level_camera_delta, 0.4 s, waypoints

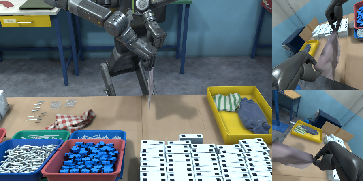R 42 540 1027, 8 99 12, 96 -4 -29, 0, tips 16 40 125, 19 53 126, 7 45 63, -10 43 56, -22 41 51. L 76 567 1239, -7 99 -14, -67 6 74, 0, tips 15 -39 124, 17 -53 125, 6 -45 63, -10 -43 56, -22 -42 51. Base. Camera 808, -1 53 85, 100 1 0

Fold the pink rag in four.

R513524496501488504500t501517494i501485494m500500500r500500500l500500500 L473500504513482496500t501489496i502510496m500500500r500500500l501501501 B500500500
